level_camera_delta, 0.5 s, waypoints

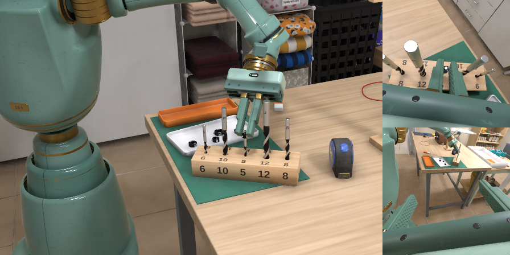R -702 254 1080, 96 27 -9, 1 -38 -93, 110. L 75 450 886, -29 67 -68, -92 1 40, 11. Camera 548, -3 44 90, 100 7 0

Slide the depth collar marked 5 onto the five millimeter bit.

R500500500 L500539500500500500495
